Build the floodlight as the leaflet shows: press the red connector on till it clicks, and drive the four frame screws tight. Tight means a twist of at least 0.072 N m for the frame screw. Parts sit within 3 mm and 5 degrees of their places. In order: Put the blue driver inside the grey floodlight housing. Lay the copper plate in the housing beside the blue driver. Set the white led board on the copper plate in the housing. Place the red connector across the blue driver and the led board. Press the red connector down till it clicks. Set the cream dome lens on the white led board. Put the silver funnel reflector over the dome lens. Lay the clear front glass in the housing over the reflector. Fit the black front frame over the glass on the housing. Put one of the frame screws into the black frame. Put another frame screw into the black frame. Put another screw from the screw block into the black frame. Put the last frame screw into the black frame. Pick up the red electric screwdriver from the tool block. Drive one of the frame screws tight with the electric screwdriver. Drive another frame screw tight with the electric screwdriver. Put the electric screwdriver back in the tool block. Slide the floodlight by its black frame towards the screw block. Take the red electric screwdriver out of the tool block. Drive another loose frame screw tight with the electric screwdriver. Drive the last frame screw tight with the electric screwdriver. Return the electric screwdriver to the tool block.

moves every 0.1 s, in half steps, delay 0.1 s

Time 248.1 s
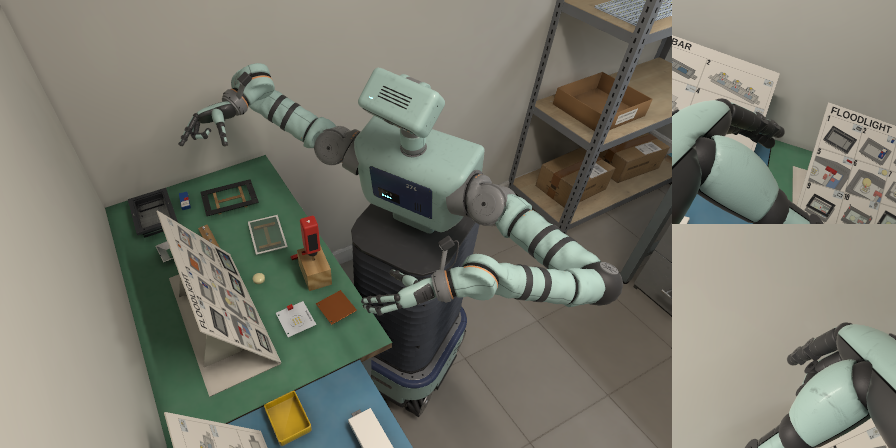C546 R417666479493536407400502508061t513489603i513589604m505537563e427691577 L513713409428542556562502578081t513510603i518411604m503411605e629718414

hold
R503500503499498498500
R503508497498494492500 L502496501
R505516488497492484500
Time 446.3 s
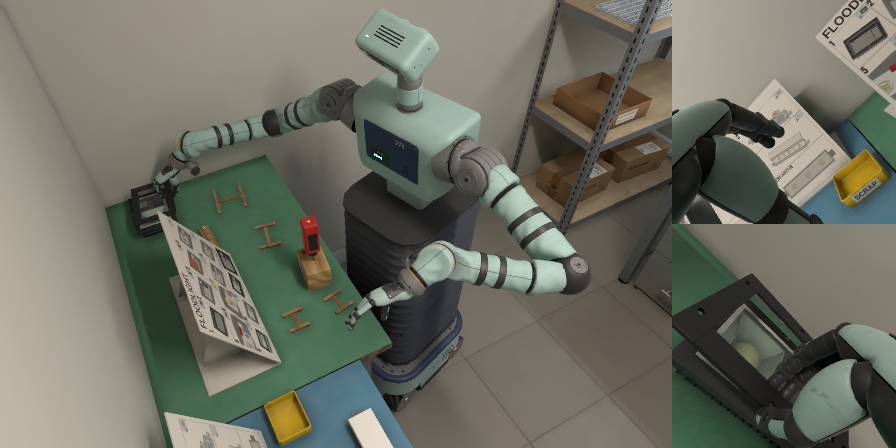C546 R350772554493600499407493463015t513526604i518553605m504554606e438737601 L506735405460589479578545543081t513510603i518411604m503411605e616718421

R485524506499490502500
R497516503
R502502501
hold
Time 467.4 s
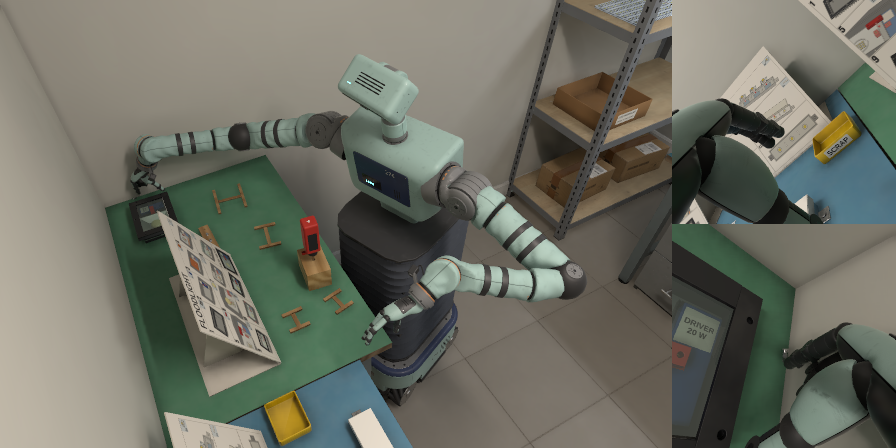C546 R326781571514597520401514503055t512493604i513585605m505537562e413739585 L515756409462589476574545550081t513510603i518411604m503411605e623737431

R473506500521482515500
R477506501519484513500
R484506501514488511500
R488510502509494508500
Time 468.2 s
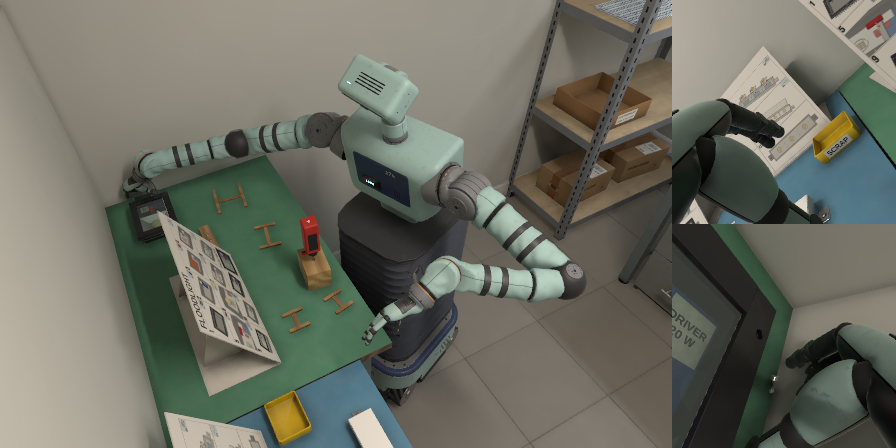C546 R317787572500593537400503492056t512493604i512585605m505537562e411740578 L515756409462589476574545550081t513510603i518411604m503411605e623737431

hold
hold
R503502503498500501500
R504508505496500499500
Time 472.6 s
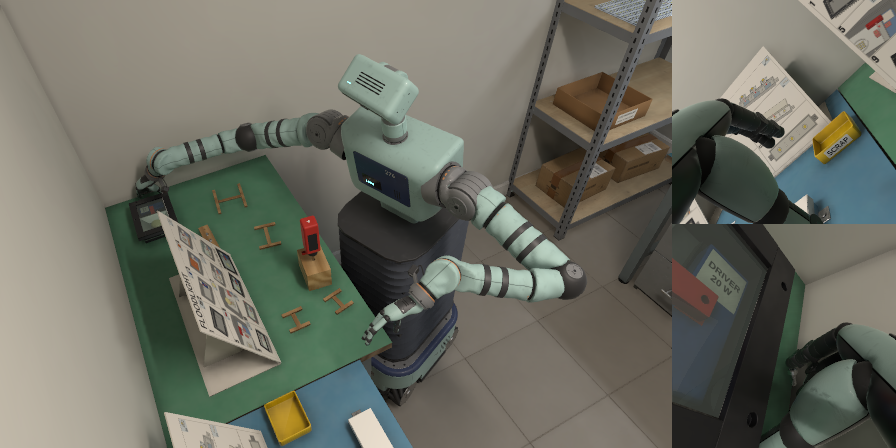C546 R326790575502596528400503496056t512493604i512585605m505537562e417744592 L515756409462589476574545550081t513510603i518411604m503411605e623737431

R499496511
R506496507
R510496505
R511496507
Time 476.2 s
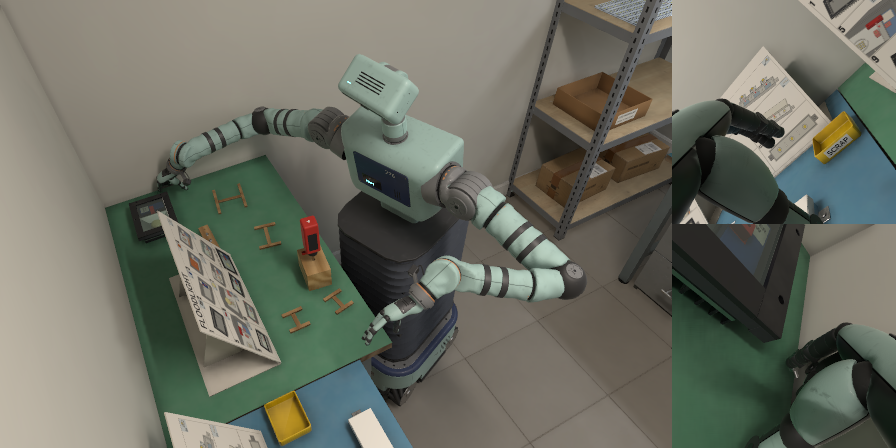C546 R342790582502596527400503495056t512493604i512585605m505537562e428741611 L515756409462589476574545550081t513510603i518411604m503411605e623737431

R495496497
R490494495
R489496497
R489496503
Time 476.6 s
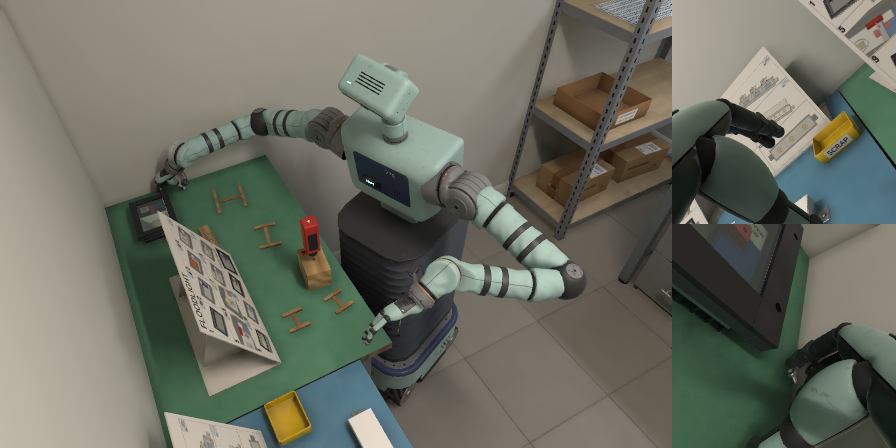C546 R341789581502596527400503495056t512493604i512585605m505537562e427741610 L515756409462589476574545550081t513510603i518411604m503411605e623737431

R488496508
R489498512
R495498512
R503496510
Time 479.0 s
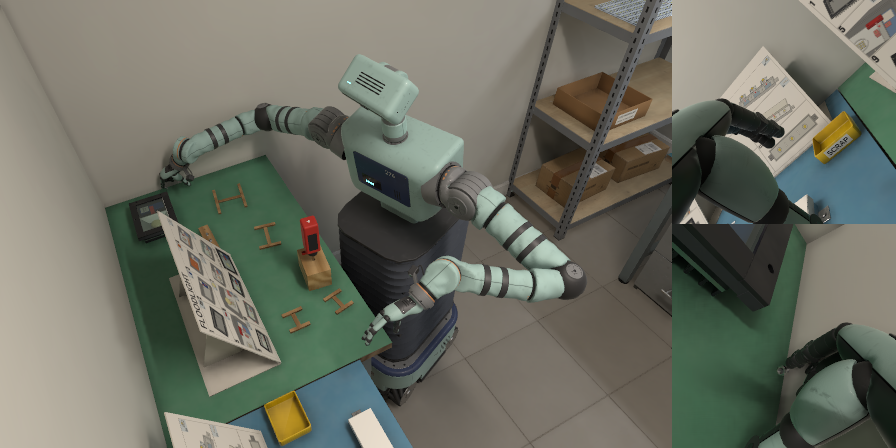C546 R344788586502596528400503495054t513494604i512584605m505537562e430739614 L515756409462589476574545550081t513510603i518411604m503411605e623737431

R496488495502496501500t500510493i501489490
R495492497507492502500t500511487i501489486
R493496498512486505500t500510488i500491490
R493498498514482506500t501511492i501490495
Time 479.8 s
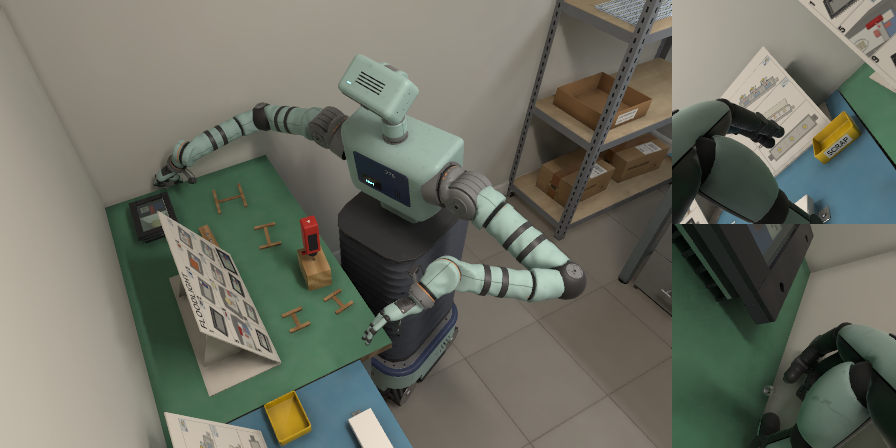C546 R340787585490590542403500476016t514518591i514558592m505537562e428738613 L515756409462589476574545550081t513510603i518411604m503411605e623737431

R493498498514480506500t499496499i500499499m500500499
R494498500514480506500t500496499i500498500m500500501
R494498500514482504500t500501500m500500501
R494498502514484506500t501503500
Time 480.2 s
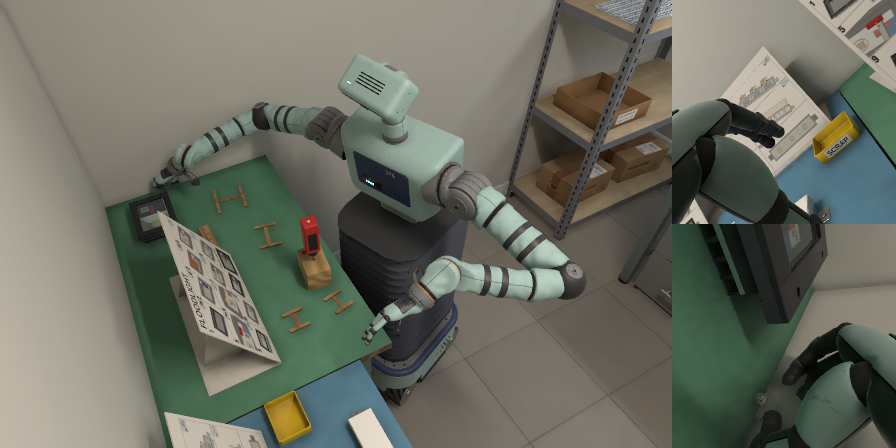C546 R337788585479584550408500462015t514519590i514556591m505537562e428738613 L515756409462589476574545550081t513510603i518411604m503411605e623737431

R496498501514486506500t501504500
R499500502510488505500t500500499i500498500
R499498502508490506500t500501499i501497499m500500498
R501498502505494503500t500500501i500499500m500500499
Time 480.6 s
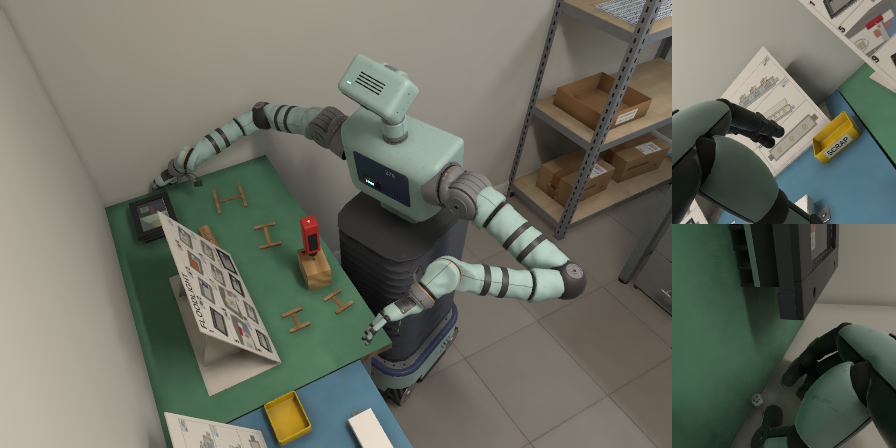C546 R336788585469577555412500452011t514522590i515554591m505537562e429738614 L515756409462589476574545550081t513510603i518411604m503411605e623737431

Rt500502500i500498499m500500499
R501498502t500501501i499501501m500500501
R497500505t500501500
R498502507
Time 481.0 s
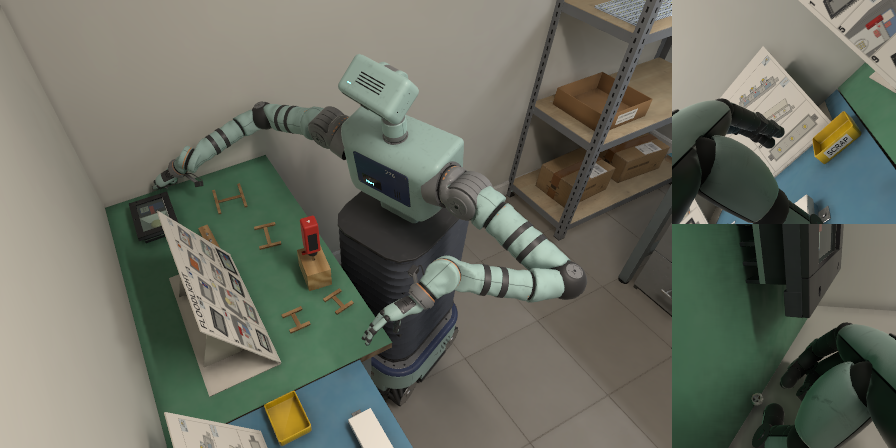C546 R335788586469577556413500451009t514524591i515554592m505537562e428738614 L515756409462589476574545550081t513510603i518411604m503411605e623737431

R500504506i500501500
R500504506
R497502505
R499498504
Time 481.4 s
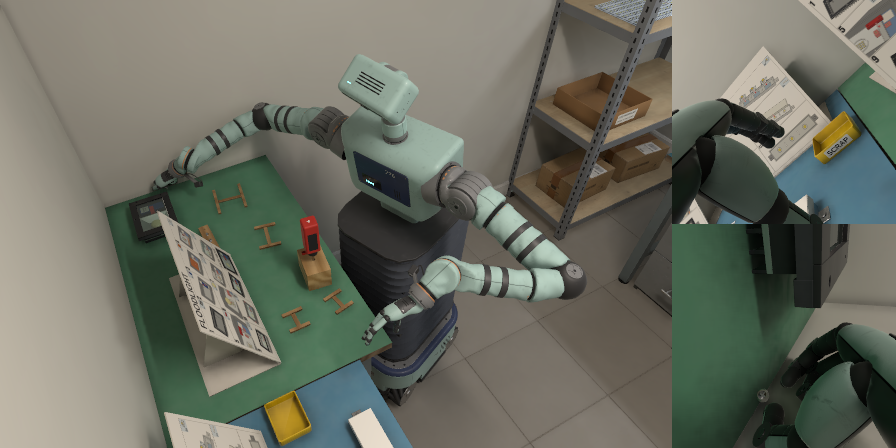C546 R334790587469577556413500451009t514524590i515555592m505537562e428738614 L515756409462589476574545550081t513510603i518411604m503411605e623737431

hold
hold
hold
R502502501
R501508502501500502500
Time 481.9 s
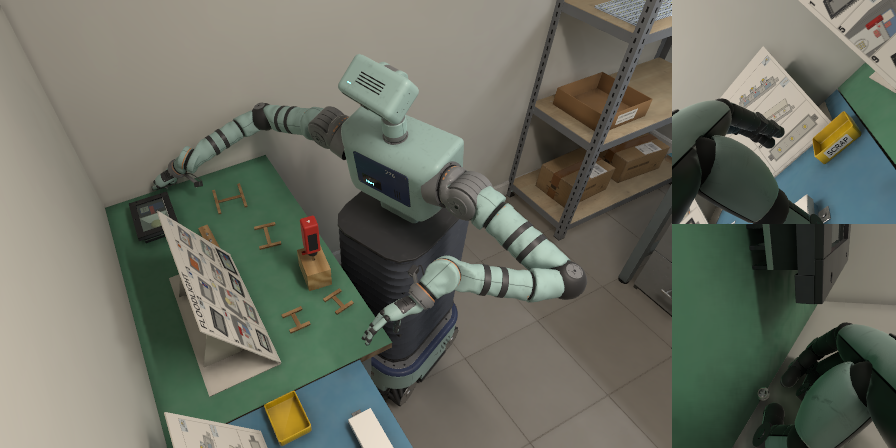C546 R334790587469577556413500451009t514524590i515555592m505537562e428739613 L515756409462589476574545550081t513510603i518411604m503411605e623737431

R501508502
R501506502
R500504500
R499500498
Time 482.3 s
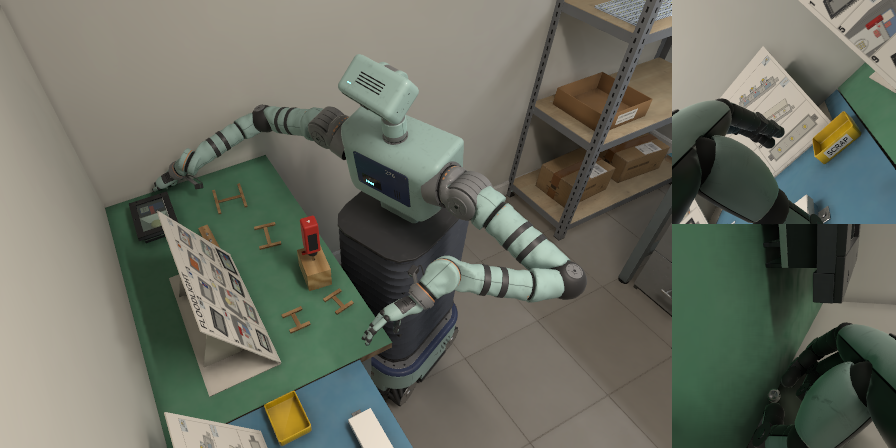C546 R334792588468577556413500451009t514524590i515555592m505537562e429740613 L515756409462589476574545550081t513510603i518411604m503411605e623737431

R497498497
hold
R499498498
Rt500503500i500497500
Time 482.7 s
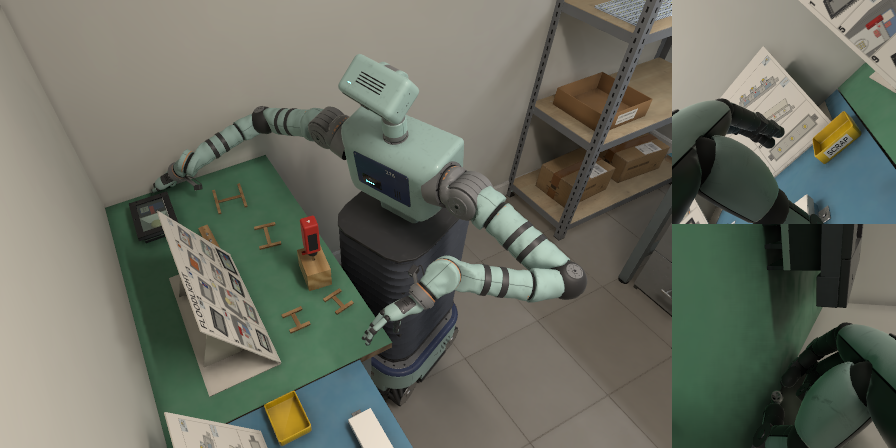C546 R333793587468577556413500451009t514524590i515555592m505537562e428741612 L515756409462589476574545550081t513510603i518411604m503411605e623737431

Rt501505500i501495500
hold
Ri500495500
Ri500495500
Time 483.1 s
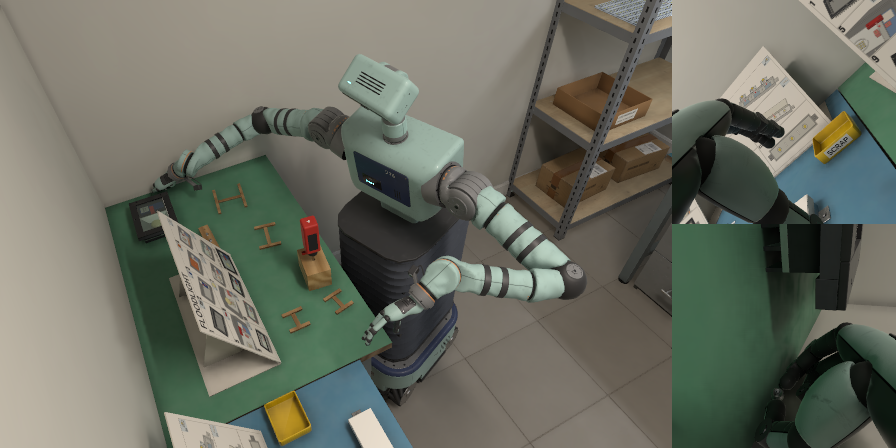C546 R333793587468577556413500451004t515528590i515551592m505537562e428741612 L515756409462589476574545550081t513510603i518411604m503411605e623737431

Rt500501500i501495500
Rt500502500i501495500
Rt500499500i500499500
Rt500501498i500498498m500500499
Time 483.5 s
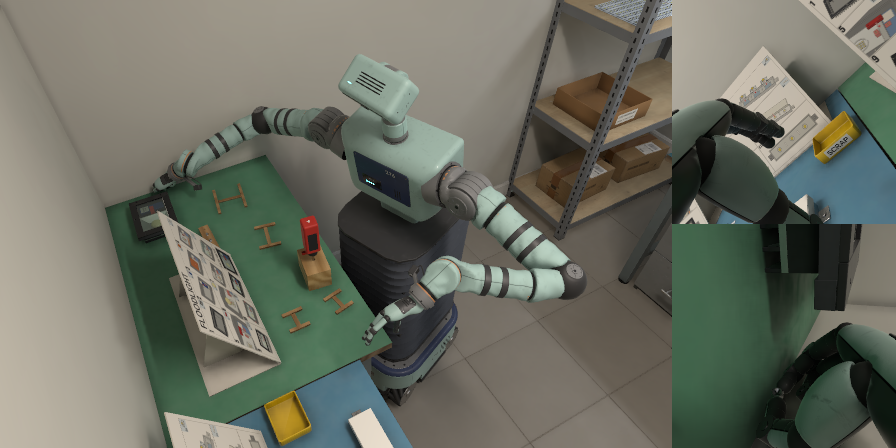C546 R333792587468577556413500451000t515529591i516547592m505537562e428741612 L515756409462589476574545550081t513510603i518411604m503411605e623737431

Rt500502498i500498498m500500497
Rt501504499i501497499
Rm500500497
Rm500500497
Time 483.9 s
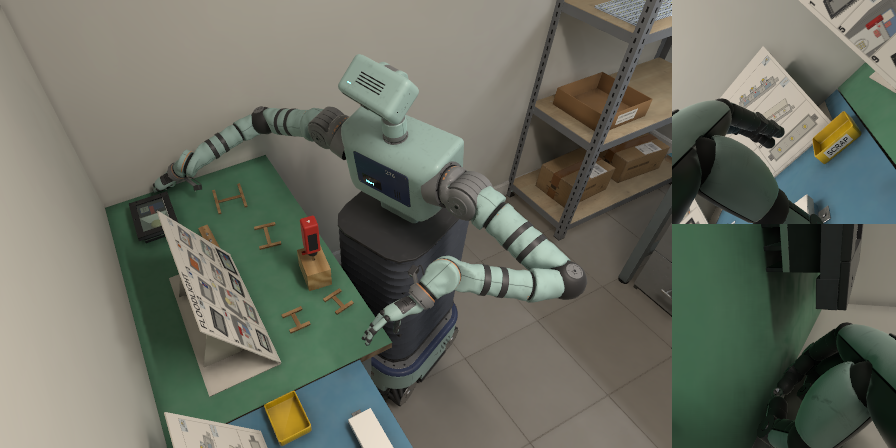C546 R333793587468577556413500451000t515529590i516547591m506537560e428741612 L515756409462589476574545550081t513510603i518411604m503411605e623737431

Rt500502499i500497499
Rm500500498
Rm500500498
R509498502
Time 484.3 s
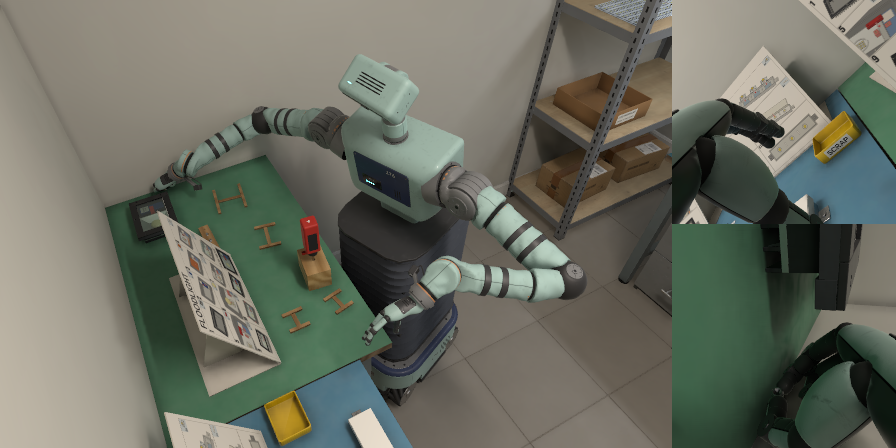C546 R333793587468577556413500451000t515530590i516547592m506537557e428741612 L515756409462589476574545550081t513510603i518411604m503411605e623737431

R516498499
R523498501498500499500
R530498504494502495500
R535496506492504494500
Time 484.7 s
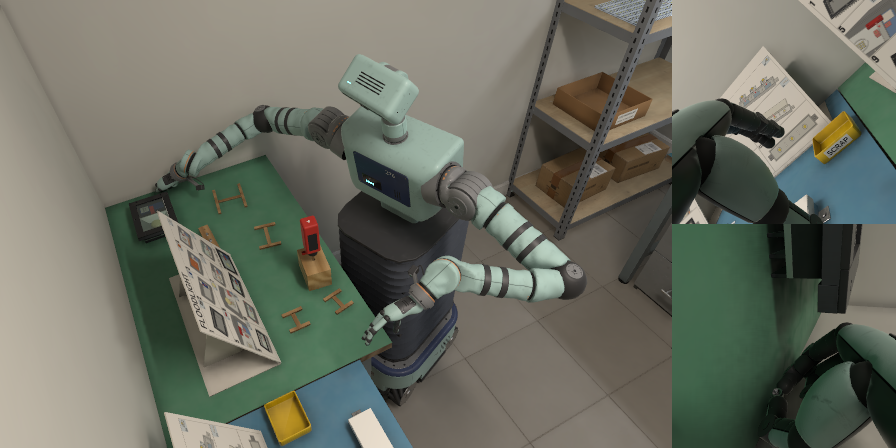C546 R337793587469578555413500451000t515530590i516547592m506537556e430740615 L515756409462589476574545550081t513510603i518411604m503411605e623737431

R542496506490504495500
R542496502490504495500
R542496494490506495500
R541496477493510498500
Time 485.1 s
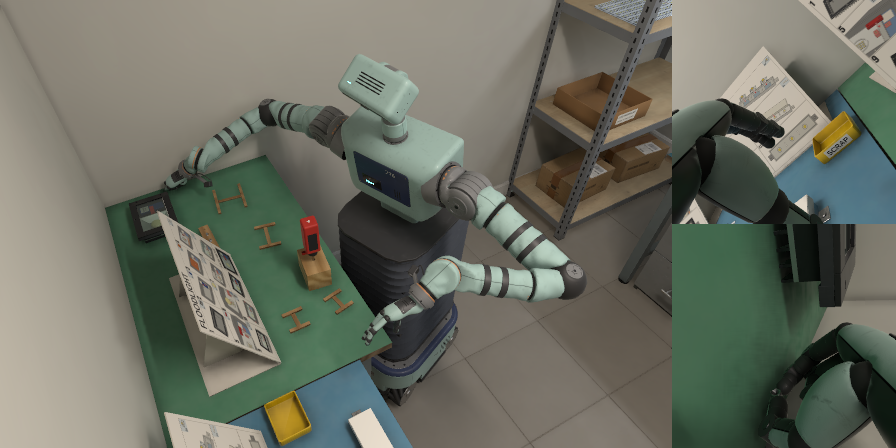C546 R345793587474583550411500454000t515530590i516546591m506537556e435738620 L515756409462589476574545550081t513510603i518411604m503411605e623737431

R537498464498512499500
R536498458499512498500
R535496456499510498500
R533496457498510499500t501502500
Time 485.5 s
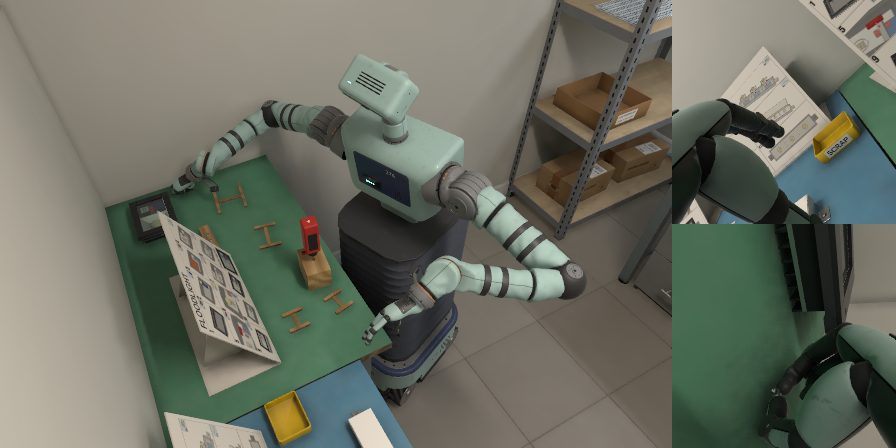C546 R353793580478584550408500461000t514530590i516546591m506537556e435741619 L515756409462589476574545550081t513510603i518411604m503411605e623737431

R532498459498512499500i500497499
R529498464500510500500t501503499
R522496470500508500500
R514498483
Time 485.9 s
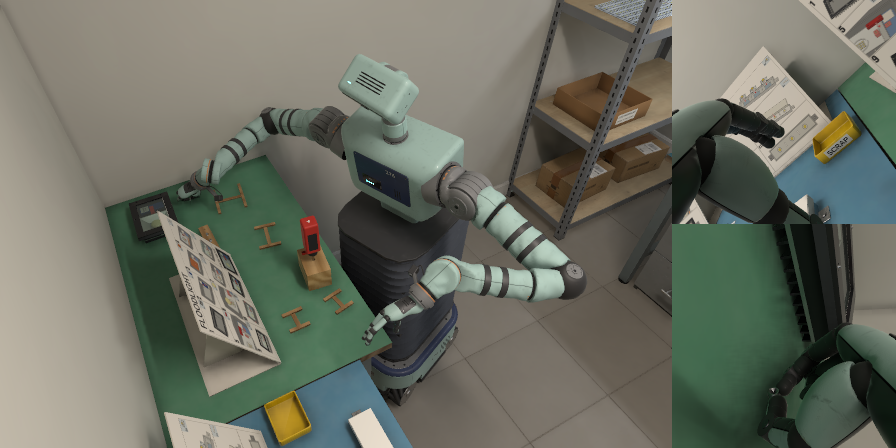C546 R360792571483585551405500468000t515530590i516545591m506537555e434745616 L515756409462589476574545550081t513510603i518411604m503411605e623737431

hold
Rm500500501
hold
hold
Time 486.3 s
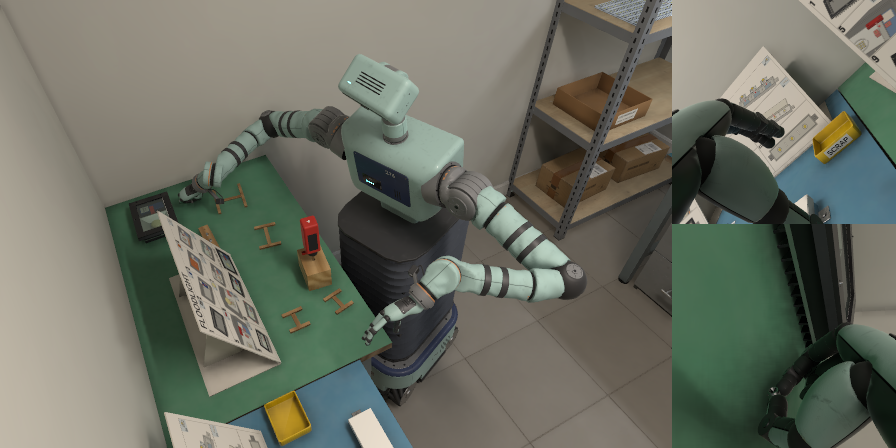C546 R361792569484585551405500470000t515530590i516545591m506537556e433747615 L515756409462589476574545550081t513510603i518411604m503411605e623737431

R500500500
R500502500
Rt500501500i500499500
Rt500499500i500501500
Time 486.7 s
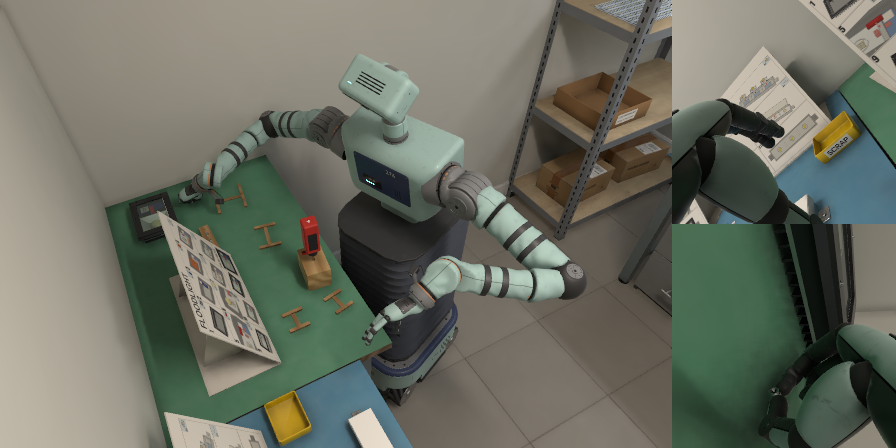C546 R361793569484585551405500470000t514530590i516545591m506537556e433747614 L515756409462589476574545550081t513510603i518411604m503411605e623737431

Ri500501500
Rt501498500i500502500
Rt501497500i500503500
Rt501494501i499508500m500500501
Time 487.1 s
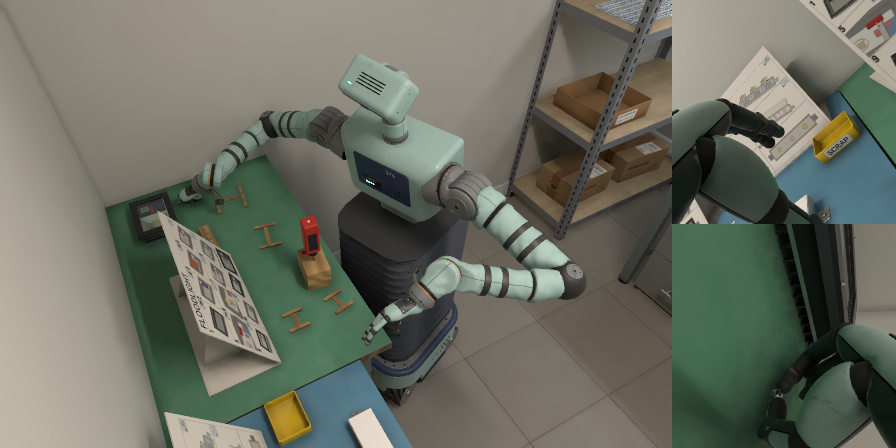C546 R361793568484585551405500470001t514528590i516547591m506537556e433747614 L515756409462589476574545550081t513510603i518411604m503411605e623738431

Rt500493501i499509500m500500503
Rt500497500i499508500m500500504
Ri499504500m500500504
R502498501498500499500t499496500i499503500
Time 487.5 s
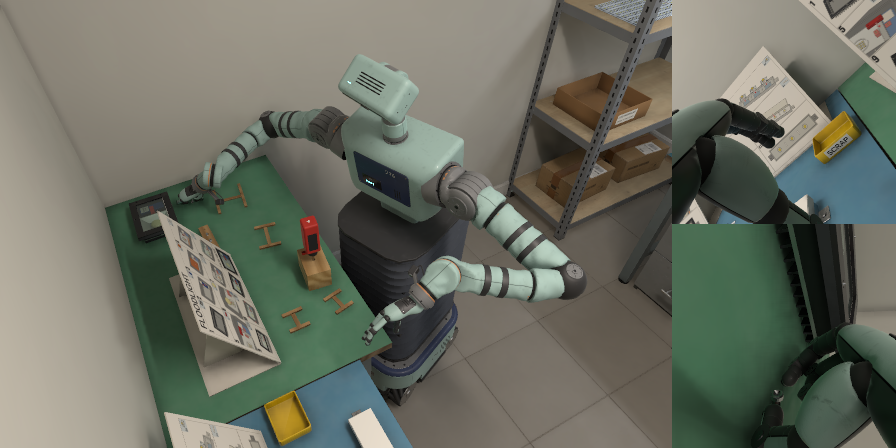C546 R361793569484585551405500470011t515523590i515556591m506537560e433747614 L515756409462589476574545550081t513510603i518411604m503411605e623737431

R502492499493504498500m500500502
R500484500489508497500t499496500i500501500e496492499
R500482500487512498500t500501500
R502482501487514498500t500498500i500504500
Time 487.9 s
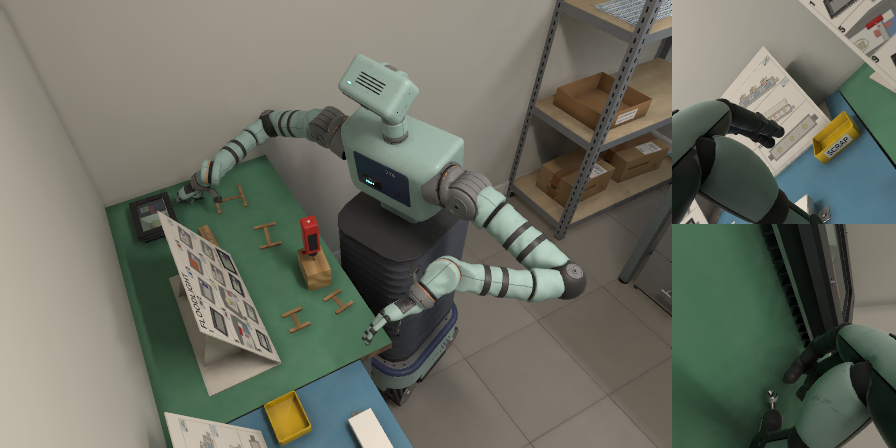C546 R361791568489589545403500475016t514519590i514558591m506537562e433746615 L515756409462589476574545550081t513510603i518411604m503411605e623737431

R506482500485518498500t499492500i499509500
R510482499482524497500t499489501i499512501
R511482501482528497500
R511484501483528499500i499504501
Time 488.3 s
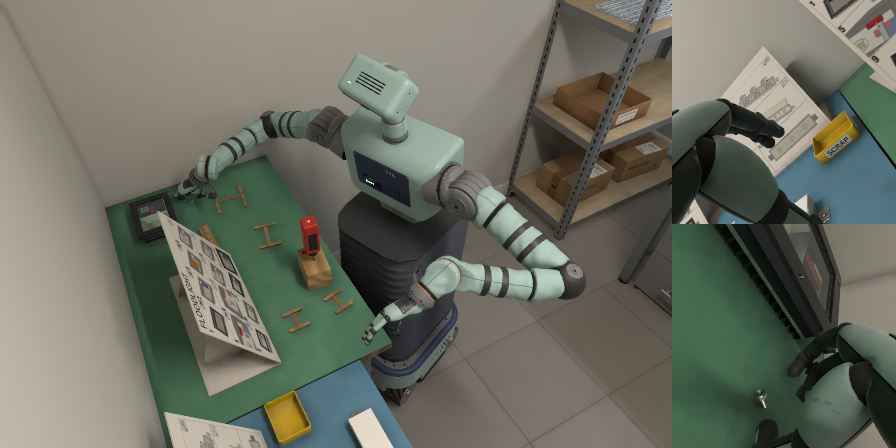C546 R363788568496593536401500490029t513511591i513568592m506537562e433747614 L515756409462589476574545550081t513510603i518411604m503411605e623737431

R513488500484528501500t500498501
R513492500484530501500
R513494500484530501500
R513496500486530502500
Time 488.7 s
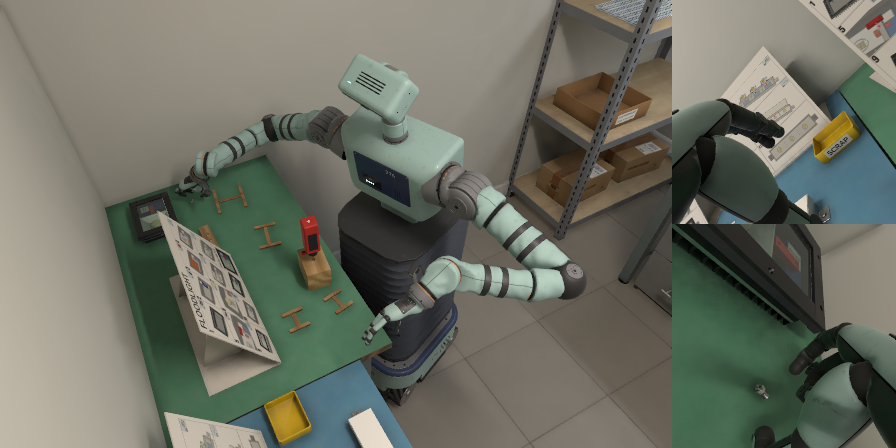C546 R366787567503598521401500515033t513508592i512570593m506537562e434751613 L515756409462589476574545550081t513510603i518411604m503411605e623737431

R513498502486530502500
R513498502484530503500
R515500502484530503500
R513500502486530502500
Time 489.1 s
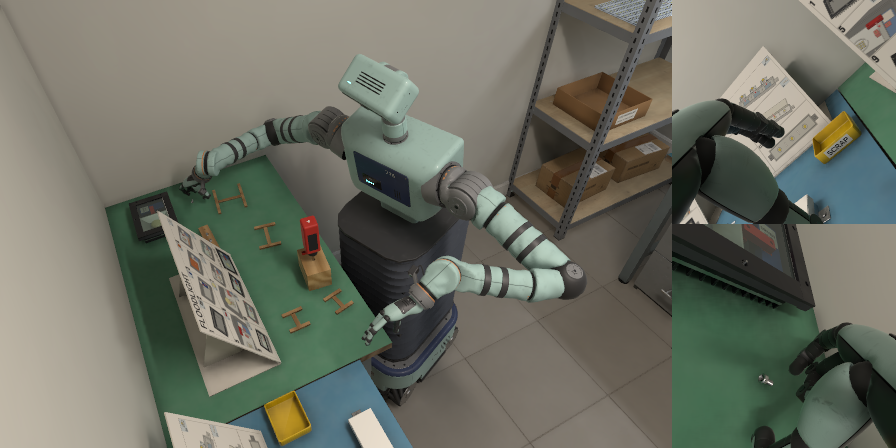C546 R368787567505600508408502538033t513508592i512570593m506537562e435754612 L515756409462589476574545550081t513510603i518411604m503411605e623737431

R513500500488528502500
R511498501488524502500
R509498502490518501500
R507498502494512502500
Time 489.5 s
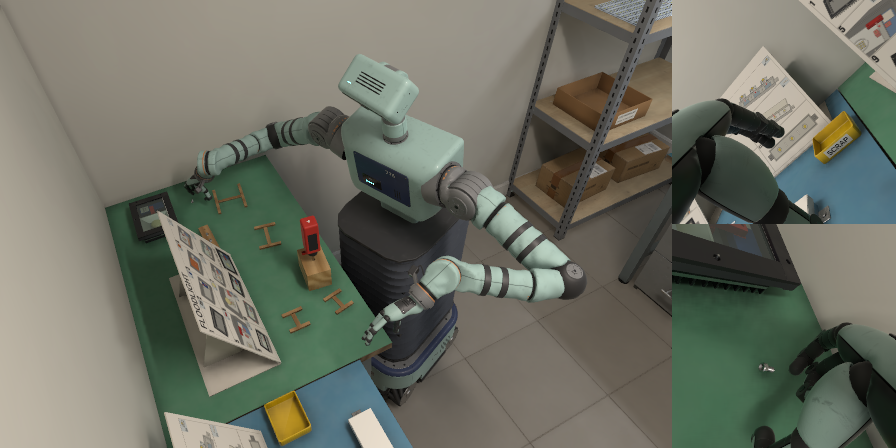C546 R370787567505600499415505553033t513508592i512570593m506537562e436756611 L515756409462589476574545550081t513510603i518411604m503411605e623737431

R504496501498506501500
hold
hold
hold
hold
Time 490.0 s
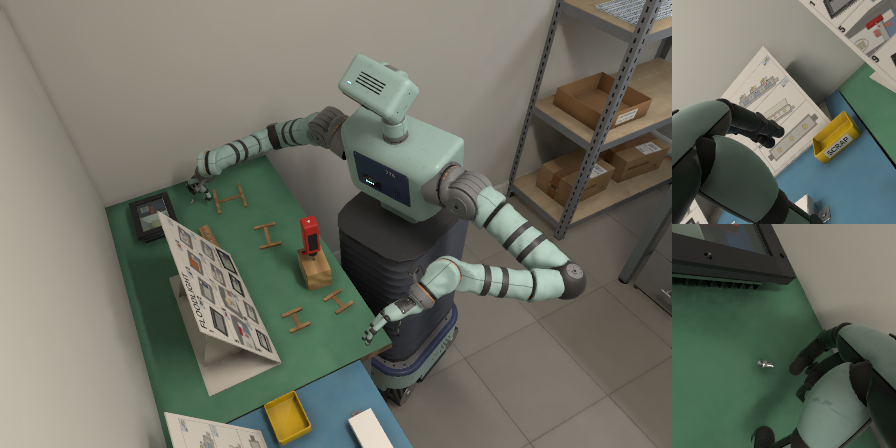C546 R371787567505600497418505556033t513508592i512570593m506537562e436757611 L515756409462589476574545550081t513510603i518411604m503411605e623737431

R504498499t500495506i500506507
R507498496t500491510i500511512
R507498496t499487511i501511511
R507498496t501490506i501506505
R507498494t501495502i501503501
